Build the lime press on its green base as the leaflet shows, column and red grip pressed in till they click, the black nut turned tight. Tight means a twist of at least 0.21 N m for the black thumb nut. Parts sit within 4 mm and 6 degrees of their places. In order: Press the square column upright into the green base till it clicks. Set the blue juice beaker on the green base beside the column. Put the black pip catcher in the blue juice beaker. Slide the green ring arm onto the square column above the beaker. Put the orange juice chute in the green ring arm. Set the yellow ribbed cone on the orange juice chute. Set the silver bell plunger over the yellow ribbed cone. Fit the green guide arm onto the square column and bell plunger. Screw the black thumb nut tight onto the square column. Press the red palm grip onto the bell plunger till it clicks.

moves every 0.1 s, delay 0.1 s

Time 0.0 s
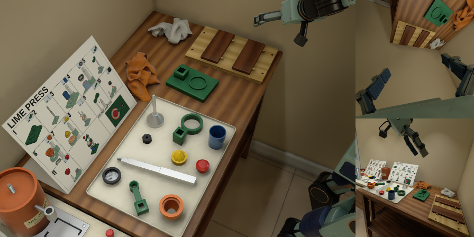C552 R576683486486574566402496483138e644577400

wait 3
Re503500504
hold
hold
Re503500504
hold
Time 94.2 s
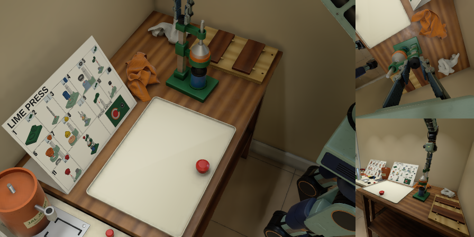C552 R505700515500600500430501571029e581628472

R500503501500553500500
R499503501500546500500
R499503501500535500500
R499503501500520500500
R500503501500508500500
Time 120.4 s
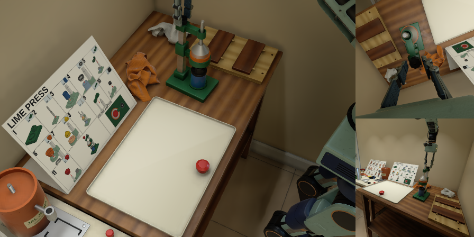C552 R505701515501600500451500413043e584634477

R499500499500462500500
R500500500500475500500
R500500500500489500500
hold
hold
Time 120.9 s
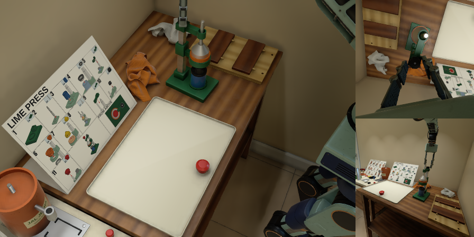C552 R505701515501600500498500400043e584635478

R500500500500500500478
hold
hold
hold
hold
hold
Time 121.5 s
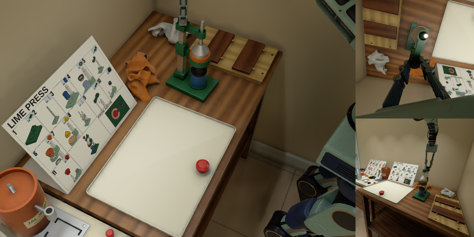C552 R505701515501600500498500400029e584635478

R500500500500502500500
R500500500500513500500
R500500500500526500500
R500500500500538500500
R500500500500546500500
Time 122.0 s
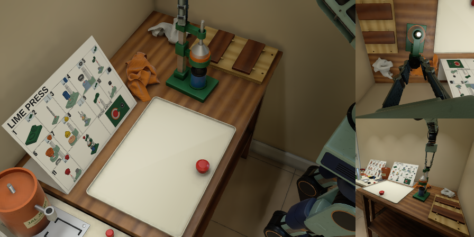C552 R505701515501600500471500404029e584635477

R500500500500549500500
R500500501500550500500
R500500501500550500500
R500500501500551500500
R500500501500551500500
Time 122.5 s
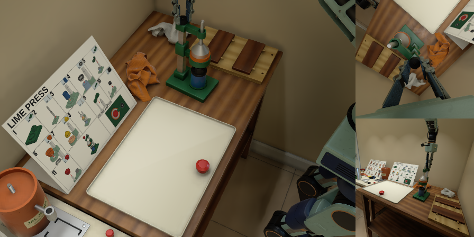C552 R505701515501600500406500466029e583632476

R500500501500552500500
R500500501500551500500
R500500501500550499500
R500500501500552499500
R500500501500551500500
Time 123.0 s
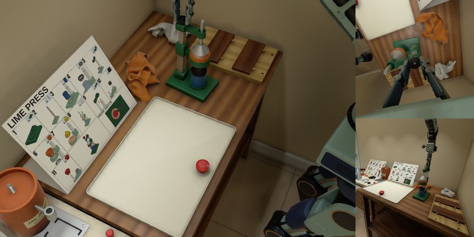C552 R505701515501600500418501558029e582631474

R501500500500551500500
R500500500500550500500
R500500500500541500500
R500500500500532500500
R501500500500519500500
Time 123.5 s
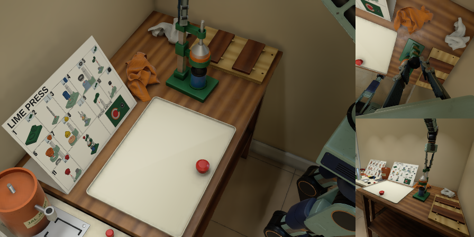C552 R505701515500600500491500600029e581628472

hold
hold
hold
R500500500500501499535
hold
R500500500500501500500
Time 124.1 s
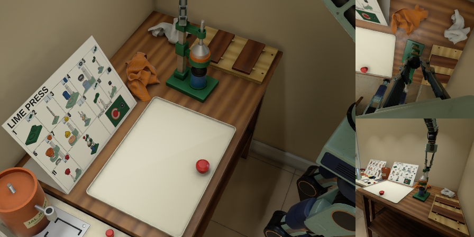C552 R505701515501600500501500600029e581628472

hold
hold
hold
hold
hold
R500493500
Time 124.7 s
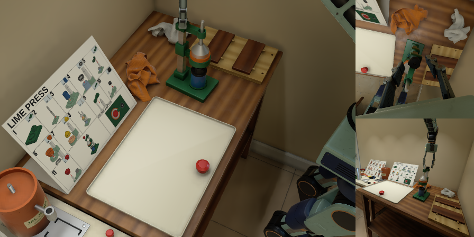C552 R505701515501600500502500600064e581628472

R500481500
R498474493501496500500
R495477481503491499500
R491488472504486497500
R488505466505484496500
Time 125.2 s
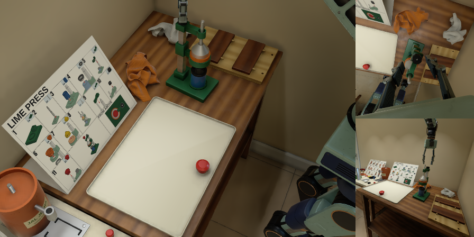C552 R504692512501600502495498600064e581624469

R489517465506483496500
R492520464506482497500
R495519464506482497500
R498519466505483496500
R501519466505483496500
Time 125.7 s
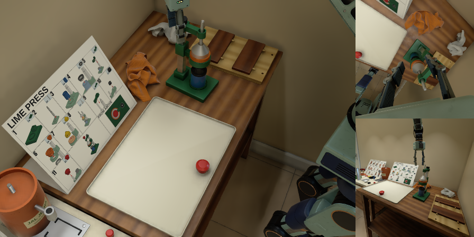C552 R499699493505599514463489592064e580617462

R505520467505483497500
R508519467506482497500
R510519468506483496500
R509519468505483496500
R509519467505483496500
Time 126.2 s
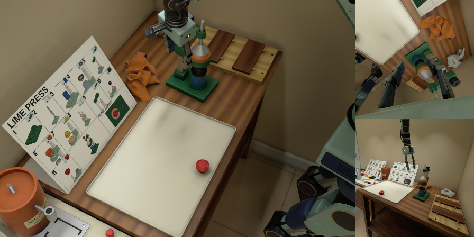C552 R502710475506596527434483573064e580610455

R510520466505483496500
R510519467505483496500
R510519467505482496500
R509519468505483497500
R509520467505483497500
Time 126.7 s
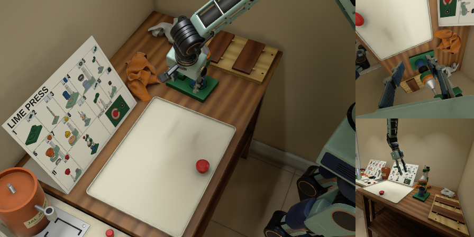C552 R507720457501593538413483546064e578607448

R509519468506483496500
R510519467506483496500
R509519466505483496500
R510519467505483496500
R510520468505483496500
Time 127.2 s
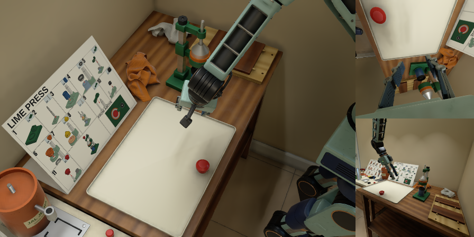C552 R512731439493588547402486513064e571607438

R511519468505483497500
R512519467505482497500e484511482
R513520467506482496500
R513520467506482496500
R513520468505483496500
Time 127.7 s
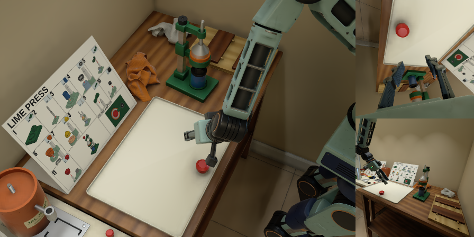C552 R518742421482584552403493479064e562613428

R513521471505484497500
R509522479504487498500
R503522490502493498500
R500517500
R499508501
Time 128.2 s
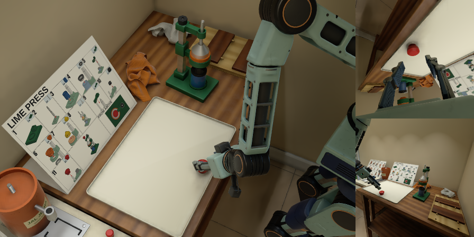C552 R524753408473580553411501454064e554622416

hold
hold
hold
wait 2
R500501501
hold
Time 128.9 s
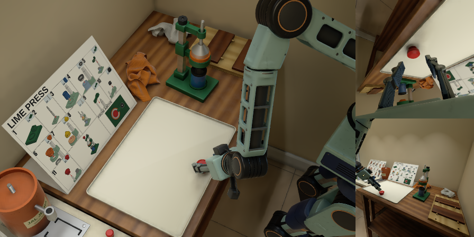C552 R523755409474580553411501454064e553624416

hold
hold
R499507502
R497515505
R496520507
R496520508
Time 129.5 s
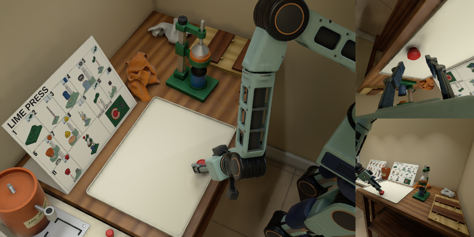C552 R523759410474580553411501454064e551626417

R497518507
R498514505
R498508503
hold
R500500500
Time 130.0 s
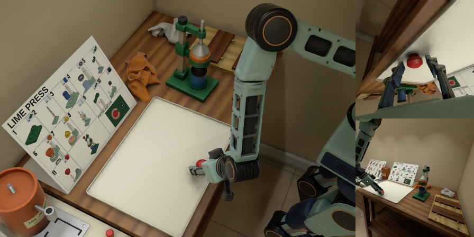C552 R521767413474580553411501454064e548633417

hold
R500500500500499500468
Re500502503
hold
hold
hold
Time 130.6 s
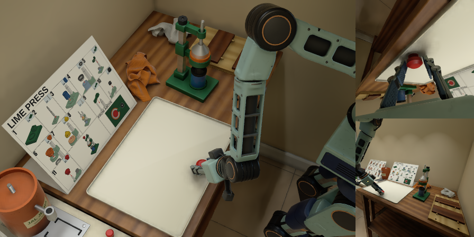C552 R521767413473580553411501453043e548634418

hold
R500498501
R500487502
R500476505
R500467517500499500500
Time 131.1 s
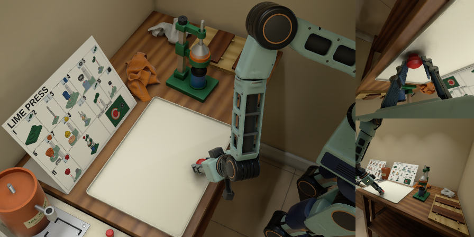C552 R521765413473580553412501453042e549631419

R500463530500498500500
R500463538500498500500
R500465540501498500500
R500465541501498500500
R500465541500498500500
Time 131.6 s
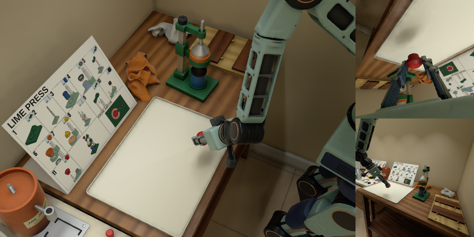C552 R521746429471581552413501450042e563612429

R500465542
R500465542501499500500
R500465541501499500500
R500465542501499500500
R500465541501499500500
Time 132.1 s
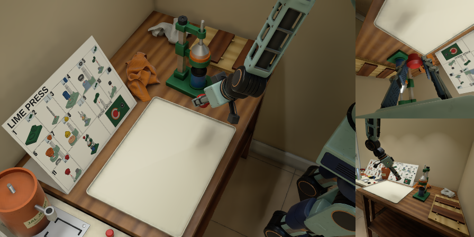C552 R521727452470581551415501448042e585595434

R500465541500498500500
R500465541
R500466541501499500500
R500465542501499500500
R500464541501499500500
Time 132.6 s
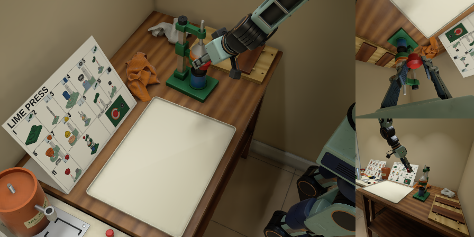C552 R521708474468581550416500446042e602586433

R500465541501499500500
R499466540
R499466540
R500470538e512500512
R500488527e506503514
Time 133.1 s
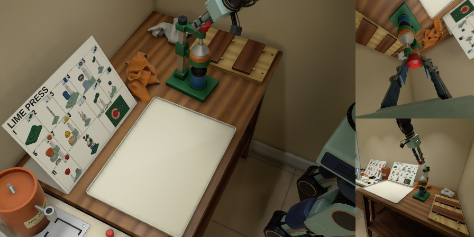C552 R521689496468581550417500445042e612583434

R500507514e498504510
R500509505e496502504
R500504500e498500501
hold
hold
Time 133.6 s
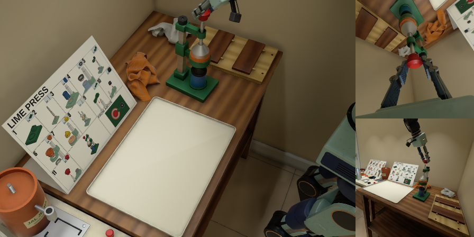C552 R521688504467580550417501445042e612584439

R500500500499500500500
hold
hold
R500501499499500499500
R500502499
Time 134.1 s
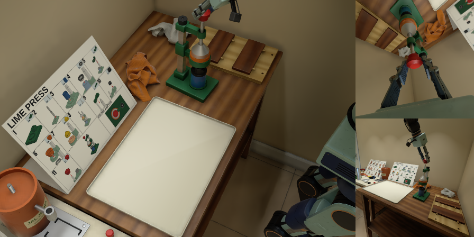C552 R521688504467581549417500445042e612585439

R500503500499500499500
R500504500
R500504500
R500504500
R500507500
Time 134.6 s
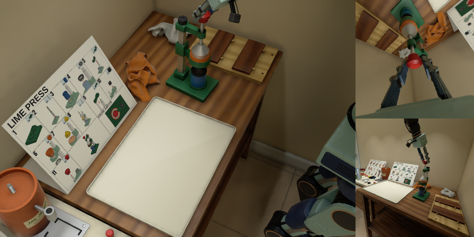C552 R521690504469582548417501445042e612585440

R500510500
R500511500499500500500
R500510501
R501512501498501499500
R501515501
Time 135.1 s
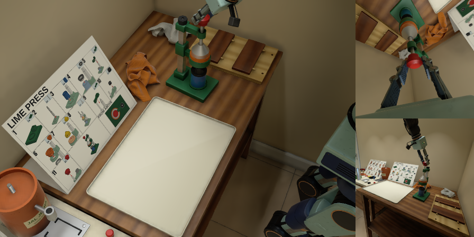C552 R521693504468581548417500445042e610586442

R501517502498501498500
R501518502
hold
hold
R501508501
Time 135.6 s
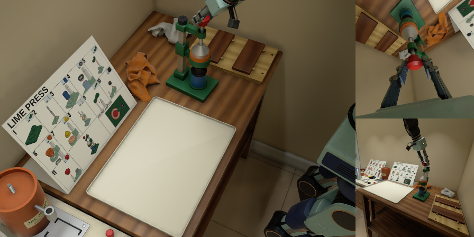C552 R521694504468582548416500445042e609587442

R500502500499500499500
R500497500
R500493499500499500500
R500490499
R501492499
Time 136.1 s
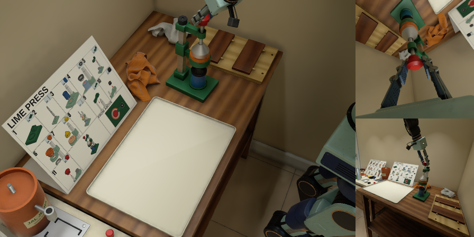C552 R521693504469582548417500445041e610586442

hold
R500499500
hold
hold
R500503500
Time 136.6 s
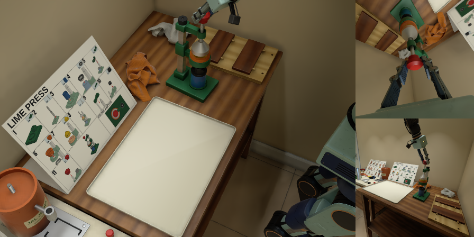C552 R521691504468582548417500445041e611586441

R500506500
R500507500
R500506500
hold
hold
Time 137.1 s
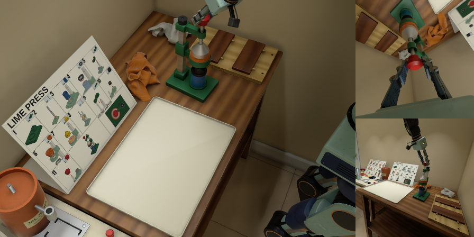C552 R521694504468582548417500444041e610586442

hold
R500500500500500500540
R500500500500500500540
R500500500500500500540
R500500500500500500540
R500500500500500500530
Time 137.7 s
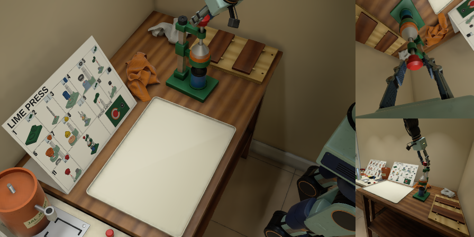C552 R521694504468582548417500444060e610586442

hold
hold
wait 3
R501499499
R503492496
R505483492
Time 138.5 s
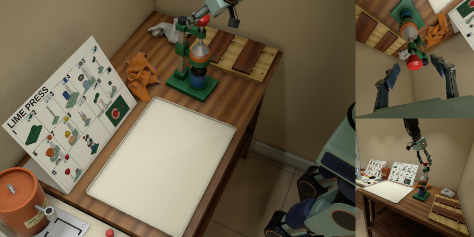C552 R521694504468582548417500444090e610586442

R508472488
R511466486
R511464485
R509467487
R506473490
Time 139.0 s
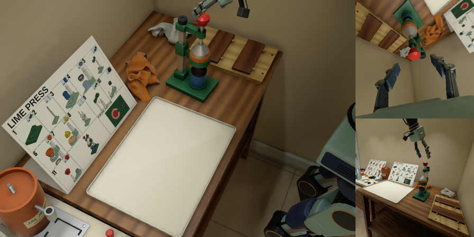C552 R526679498468582548417500444090e618581430

R504482494
R501492498
R500498500
R500500500
hold
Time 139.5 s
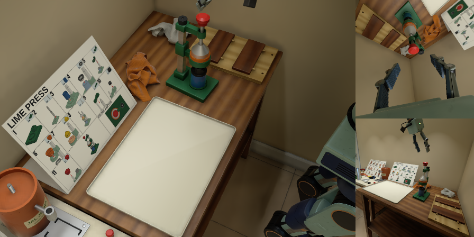C552 R528671495468582548417500444090e621579423

hold
hold
hold
hold
hold
